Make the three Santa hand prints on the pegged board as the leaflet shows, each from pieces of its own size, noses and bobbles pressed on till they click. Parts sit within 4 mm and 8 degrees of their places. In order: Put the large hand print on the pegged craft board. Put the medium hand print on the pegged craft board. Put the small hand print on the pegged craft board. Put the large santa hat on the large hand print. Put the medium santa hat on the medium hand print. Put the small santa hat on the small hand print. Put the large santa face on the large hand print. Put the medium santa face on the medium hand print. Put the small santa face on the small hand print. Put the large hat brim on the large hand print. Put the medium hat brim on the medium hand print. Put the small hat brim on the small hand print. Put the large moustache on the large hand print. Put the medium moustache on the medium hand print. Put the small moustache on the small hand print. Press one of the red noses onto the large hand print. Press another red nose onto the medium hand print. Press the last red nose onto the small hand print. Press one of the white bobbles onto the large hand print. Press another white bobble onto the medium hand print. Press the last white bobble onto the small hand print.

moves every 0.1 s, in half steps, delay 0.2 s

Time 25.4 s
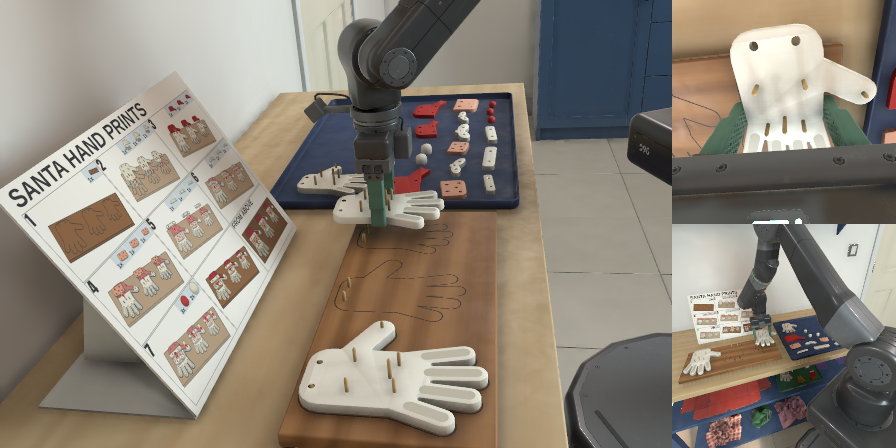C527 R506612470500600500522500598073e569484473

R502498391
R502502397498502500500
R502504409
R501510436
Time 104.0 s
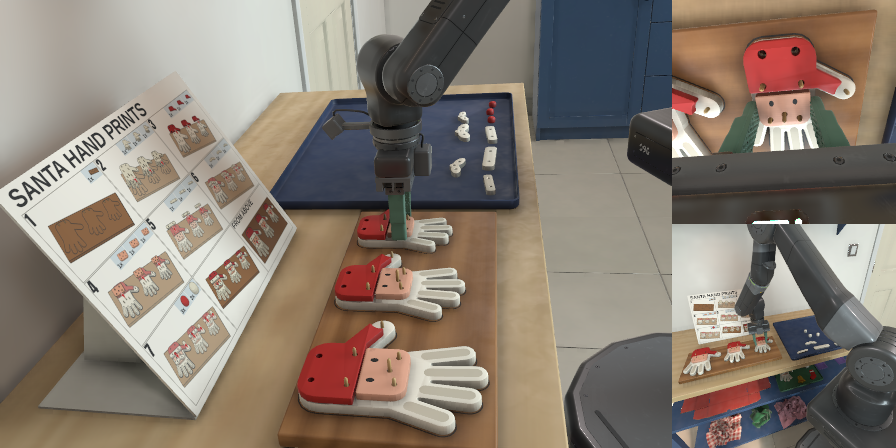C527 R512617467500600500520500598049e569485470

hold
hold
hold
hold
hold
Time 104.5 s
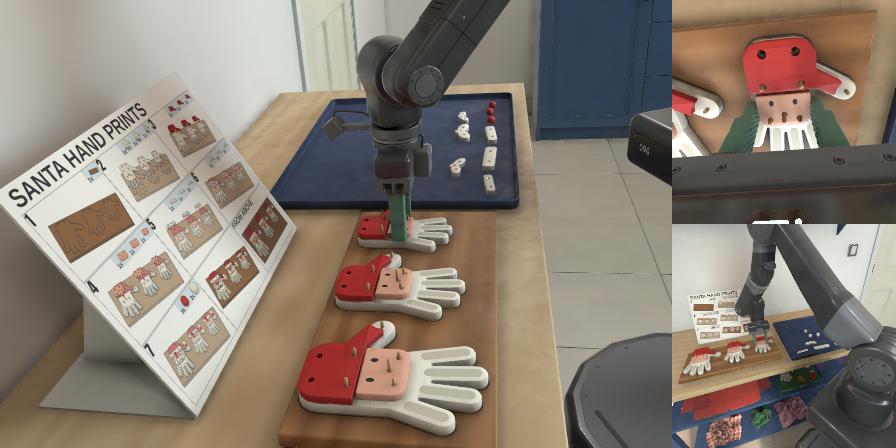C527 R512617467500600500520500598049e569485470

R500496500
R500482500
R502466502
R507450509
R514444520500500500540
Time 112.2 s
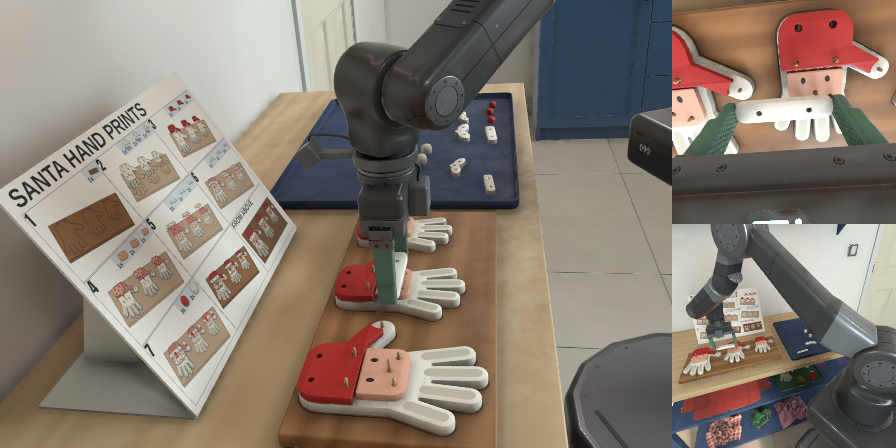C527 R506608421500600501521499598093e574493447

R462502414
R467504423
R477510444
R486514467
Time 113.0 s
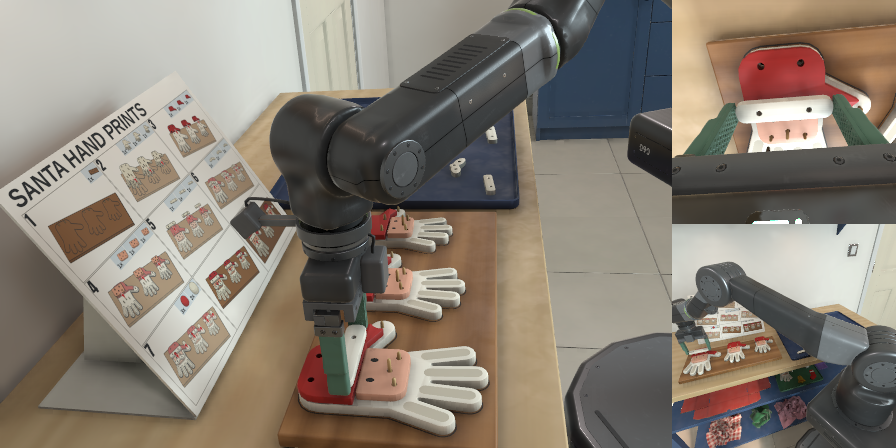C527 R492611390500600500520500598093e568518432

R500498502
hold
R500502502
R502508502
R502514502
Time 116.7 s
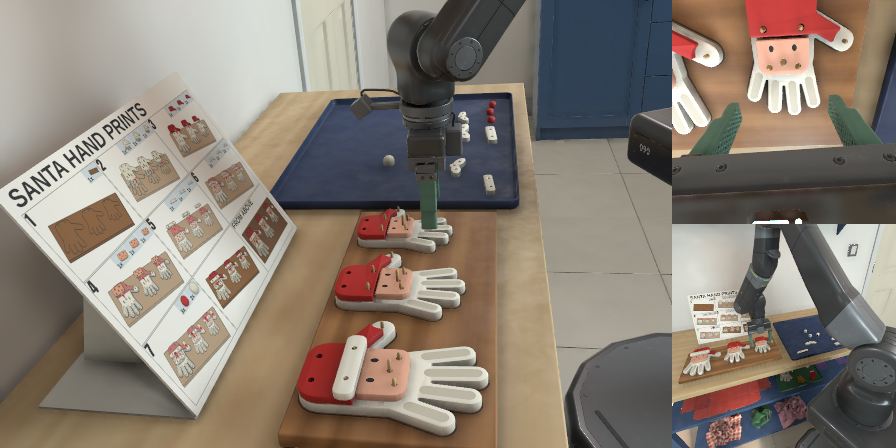C527 R524610467500600500516500599086e578476471

R542504604
R542504604
R542504604502498500500
R544502602
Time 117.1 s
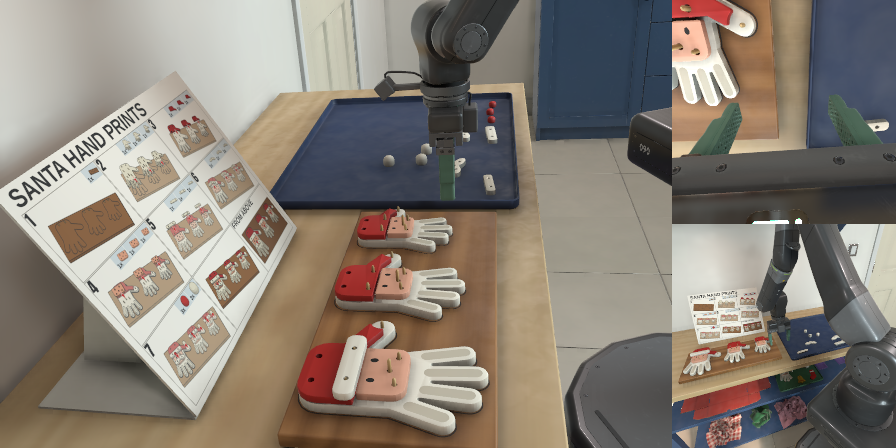C527 R532610487500600499515501599086e579472484

R544504602
R542504604
R542504604
R542504602502498500500
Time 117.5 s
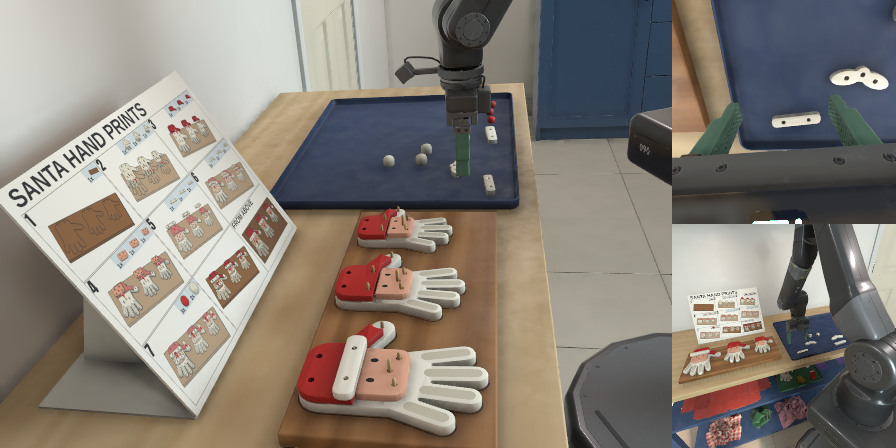C527 R542612512500600499514501599086e580470497

R542504602
R542504604
R544504604502498500500
R542504602
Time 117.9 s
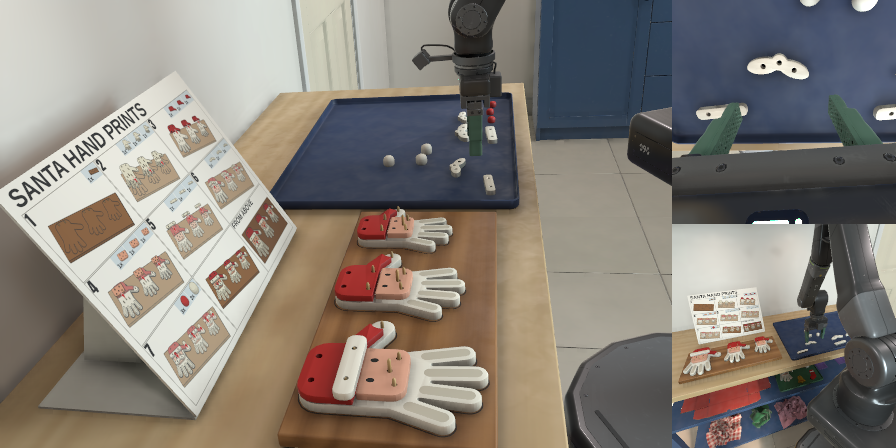C527 R550613532500600499513501599086e582470512

R539506596
R536508588
R530512571
R520516548
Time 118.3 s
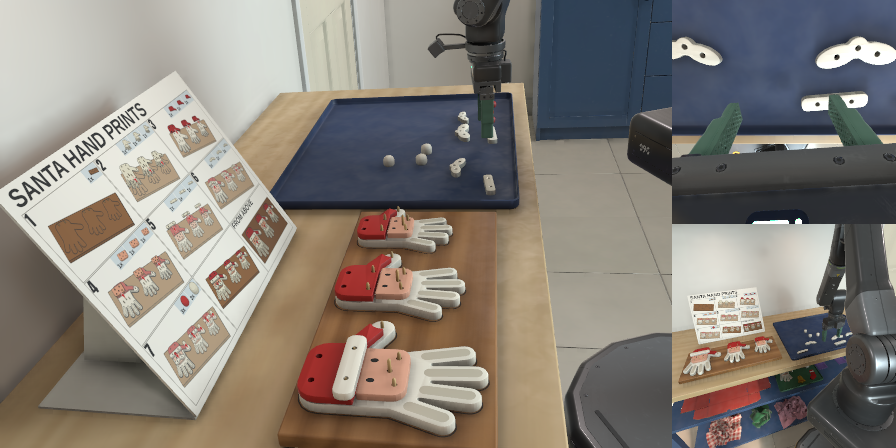C527 R560614557500600500512501599086e585471527

R511514525
hold
hold
R500498498500498500500
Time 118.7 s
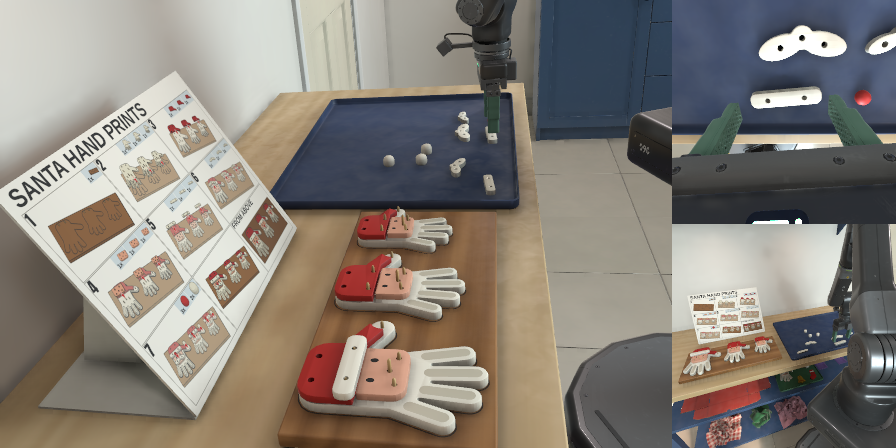C527 R565617568500600500512500599086e586474536

hold
R502500500
hold
hold
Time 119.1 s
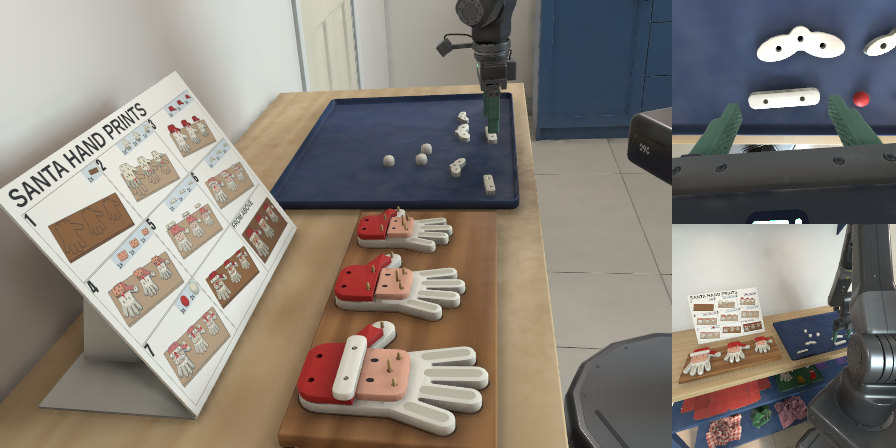C527 R565617568500600500511500599086e586475536

R500510498
R500522498
R502528498
R502524498
R502514498
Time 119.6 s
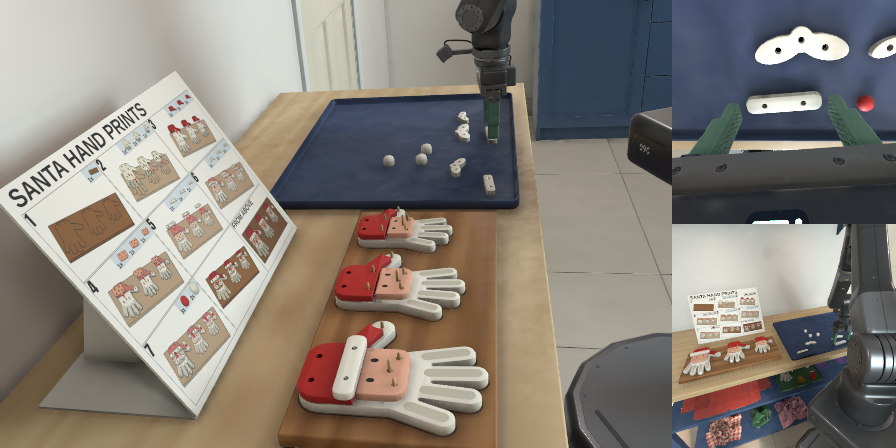C527 R565621568500600500511500599086e584476537

hold
R502500500
R502500500500500500496
hold
hold
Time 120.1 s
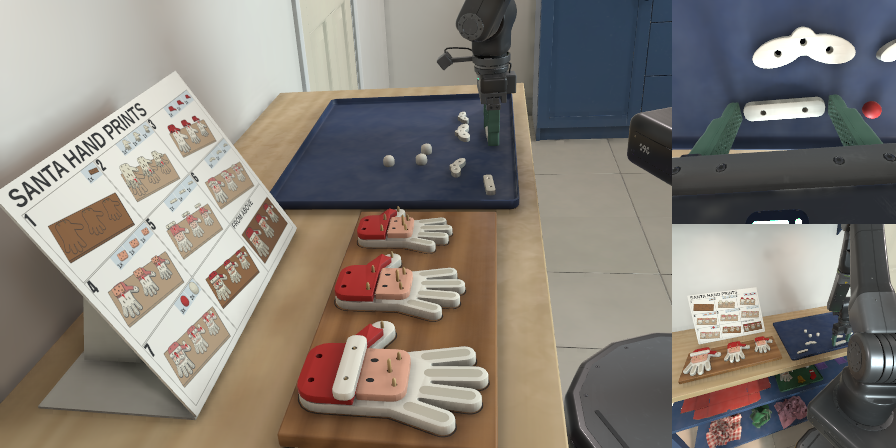C527 R565624568500600500511500599086e582479538

hold
R502498498500500500496
hold
R502498498500500500496
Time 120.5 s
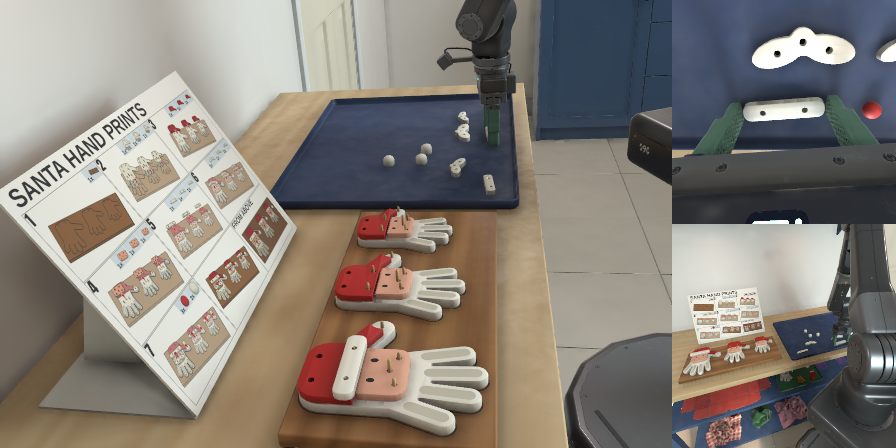C527 R565624568500600500512500599078e582479538

hold
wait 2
R497486492
R492472481
R481470456500502502500
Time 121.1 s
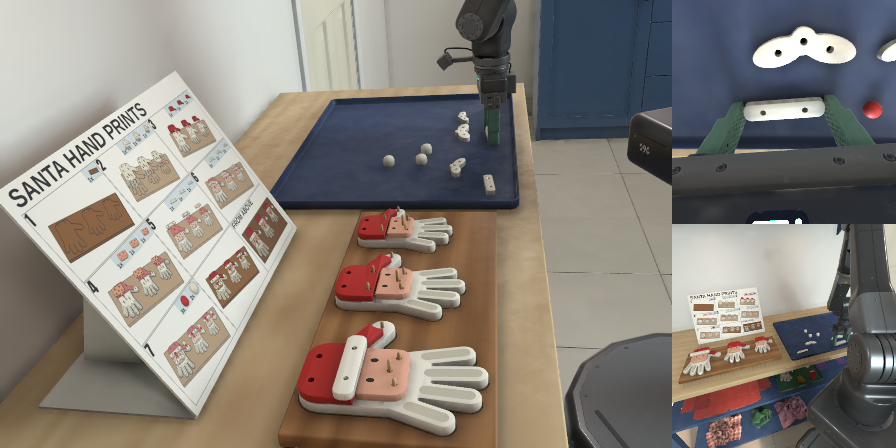C527 R565624568500600500511500599077e582479538

R470474433
R462480416
R457486406
R455490403500502500500
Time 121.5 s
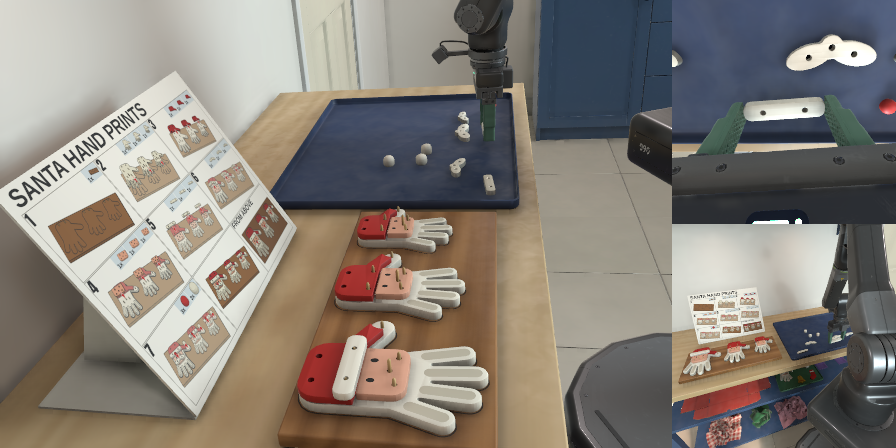C527 R561618560500600500512500599077e582474530

R456490400
R457488402
R457488402498502500500
R457488402
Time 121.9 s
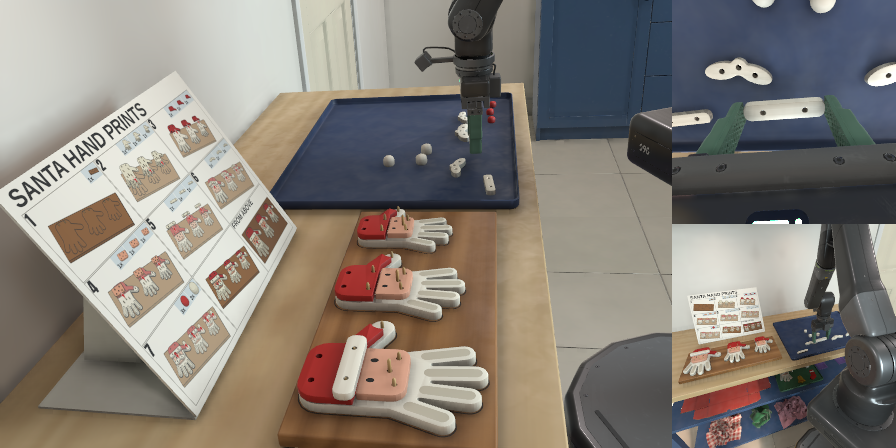C527 R551616539500600501513499599077e579472514

R457488402
R455488403
R457488404498502500500
R457488404
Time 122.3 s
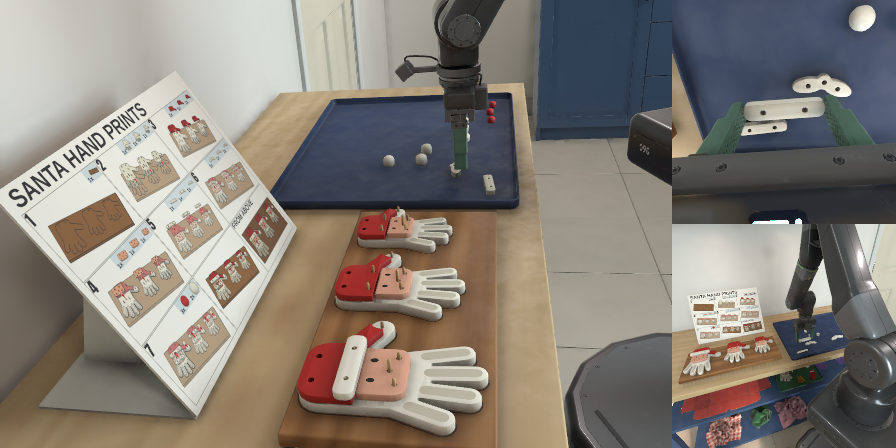C527 R541613518500600500514500599077e578472500

R457490404500502502500
R457490402
R455488403498502500500
R455488405
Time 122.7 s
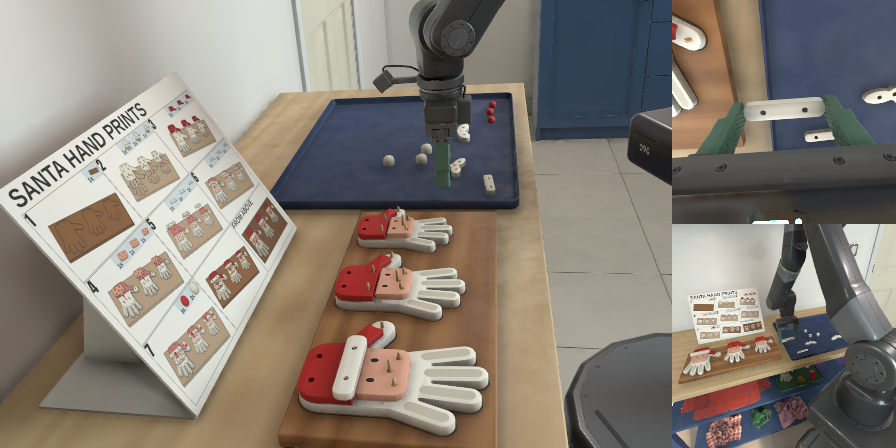C527 R531611497500600500516500599077e577473487

R457490404
R457492404500502500500
R457492404
R455494405
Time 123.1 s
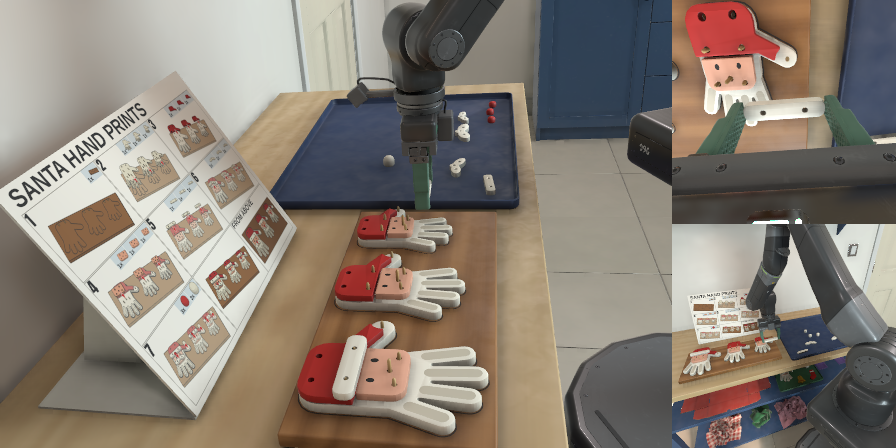C527 R522609479500600500517500599077e576476476

R455494405498502502500
R457496404
R459498406
R462502414500502500500
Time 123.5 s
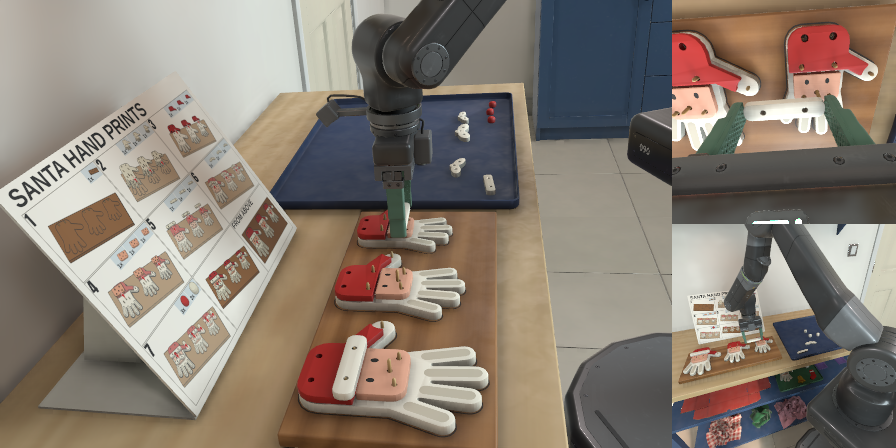C527 R510608455500600500518500598077e574482465

R465506425
R476510446
R484512468
R494508487
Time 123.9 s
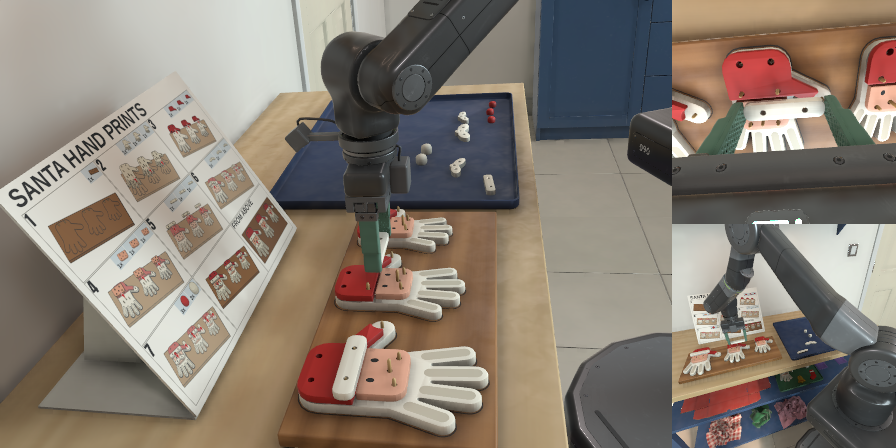C527 R502609436500600501520499598077e570491455

R500502498
R502500502498500500500
hold
R500498502
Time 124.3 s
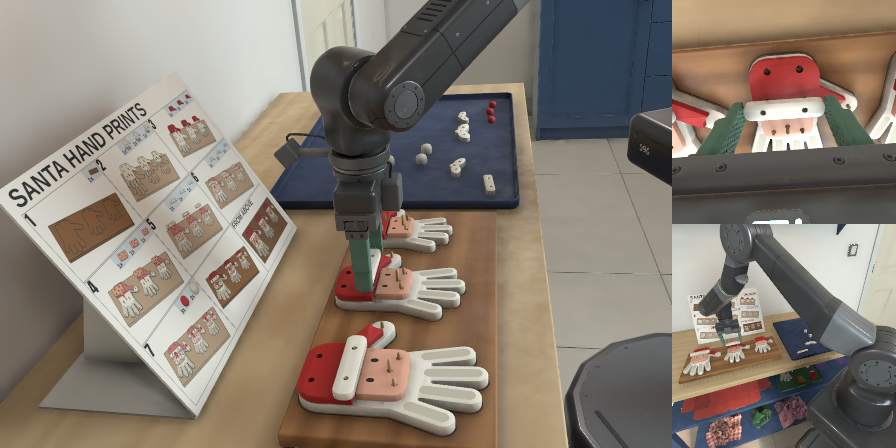C527 R500611431500600501520499598077e569494453

hold
hold
R502498504
hold
hold
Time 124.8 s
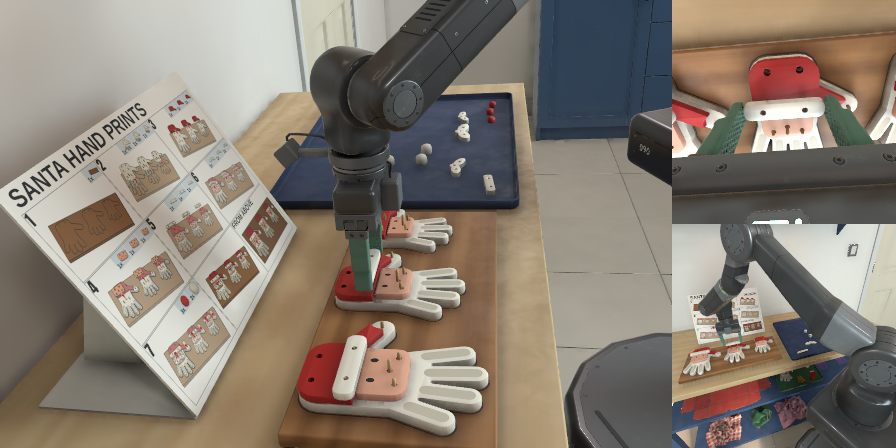C527 R499611432500600500520500598077e569494453

hold
R502504502
R502512502
R502516502
R500514502
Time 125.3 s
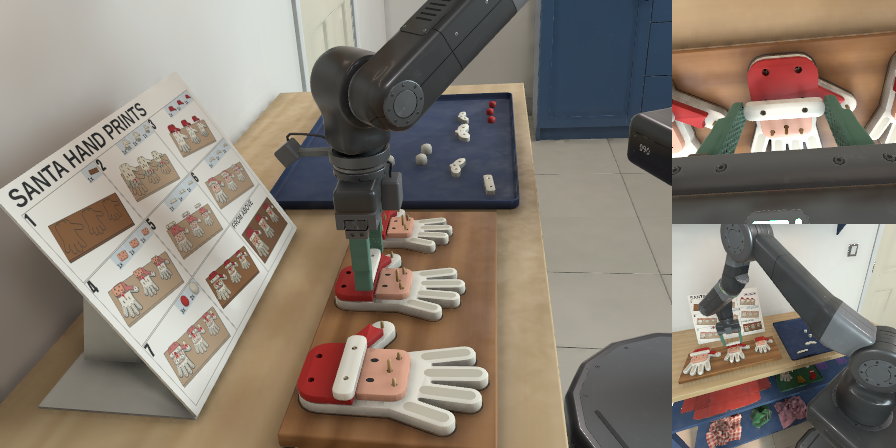C527 R500611432500600500520500598077e569494453

R502508502
hold
hold
R502498502500500500512
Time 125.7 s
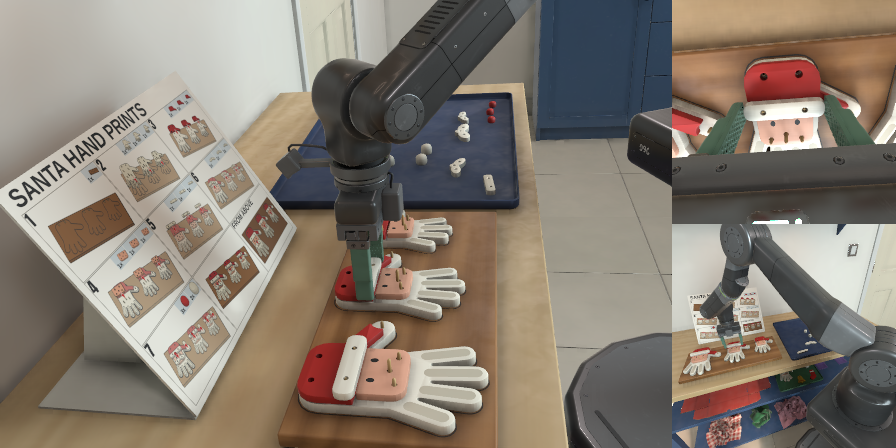C527 R500614432500600500520500598077e568496453

hold
hold
hold
hold
R500498500
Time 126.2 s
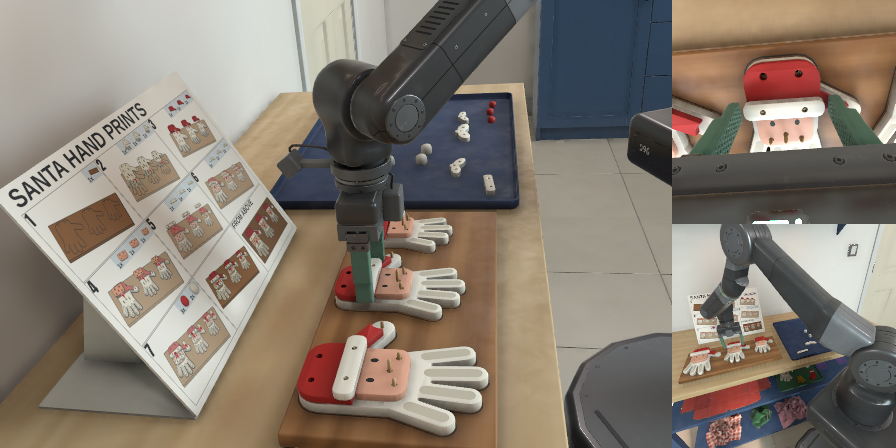C527 R500614432500600500520500598089e568496452

R500494500
R502482504
R510468513500500500496
R524468537
R542476564500498500500
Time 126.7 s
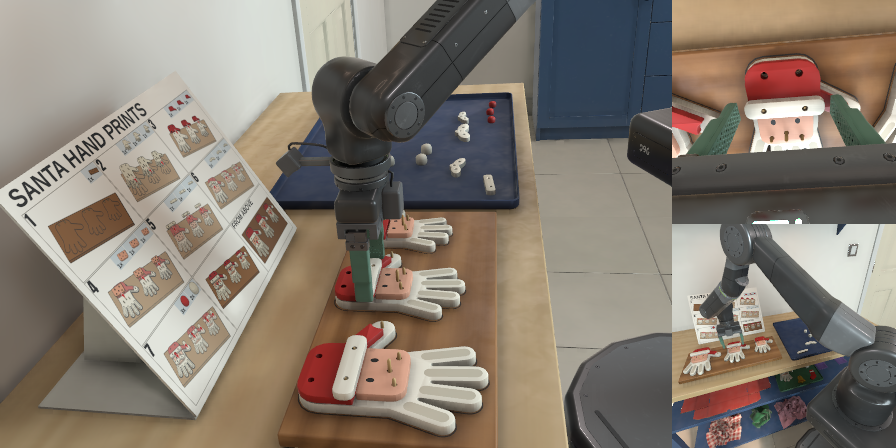C527 R500614432500600500520500598089e568495453

R554488582500496500500
R561498590500496500496
R563504593
R561504594500498500496
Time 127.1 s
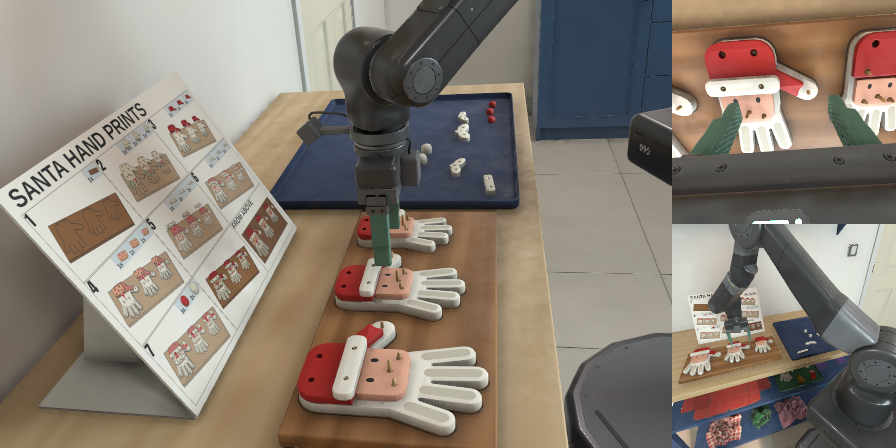C527 R508608444500600500518500598085e573485460

R561506594502496500500
R563508593502496500496
R563508593
R563508593500498500500
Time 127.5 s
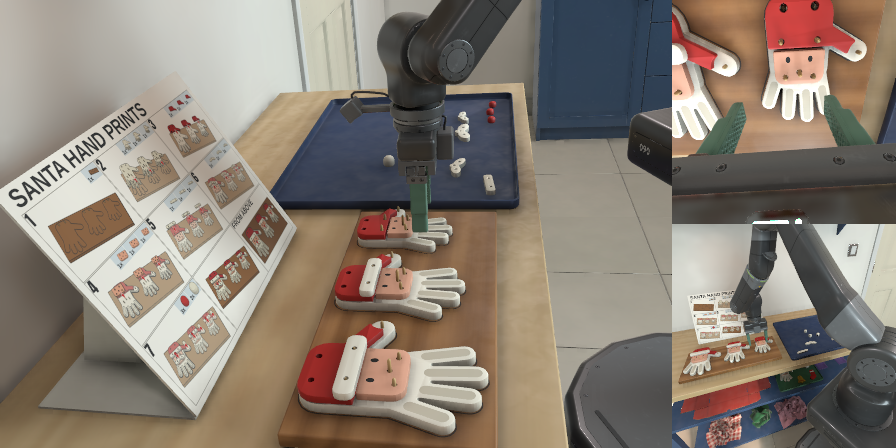C527 R519609461500600499516501599077e577477469

R563508591500496498500
R561508592502496500500
R561508592502496500500
R561508590
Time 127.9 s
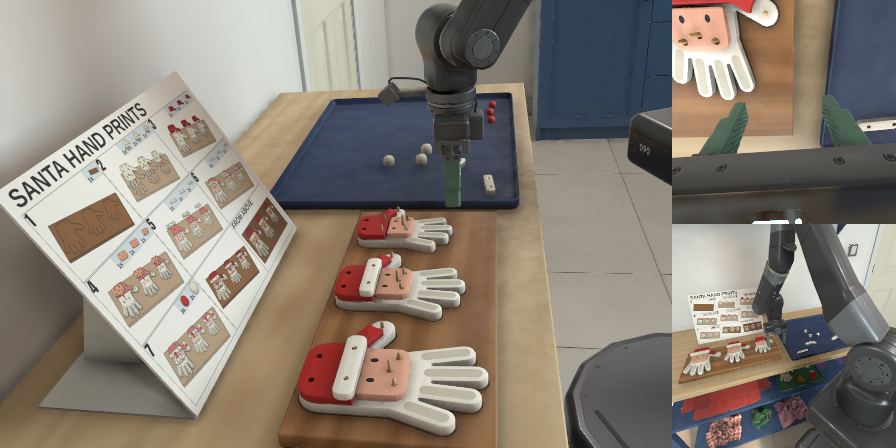C527 R533611481500600499514501599073e580472480

R556512584500498500500
R551516573
R538518552502498500500
R524516531
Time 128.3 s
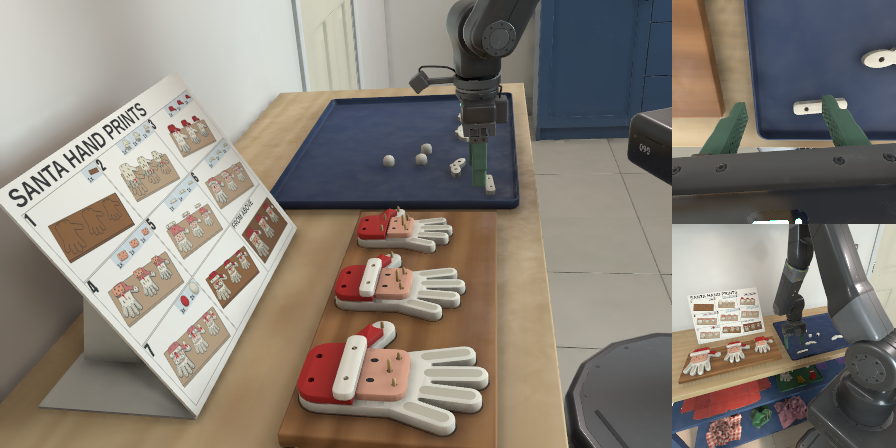C527 R547614503500600499511501599073e581470491

R512510515
hold
hold
hold
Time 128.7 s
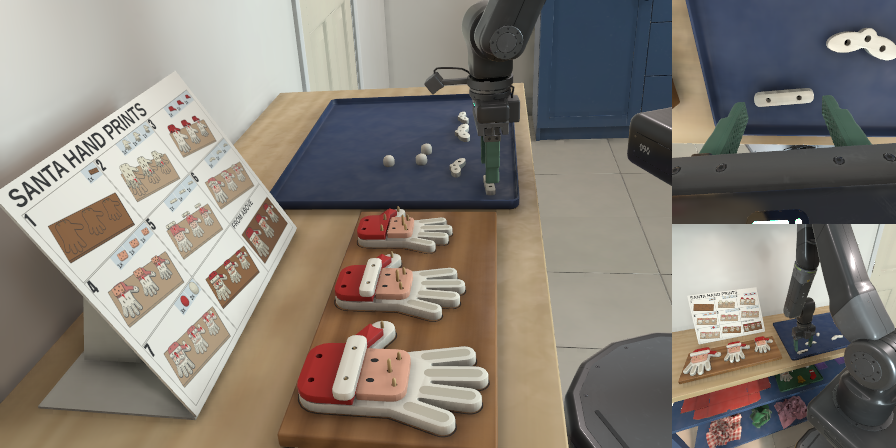C527 R553617511500600500510500599073e579471496

hold
hold
R500500498
hold
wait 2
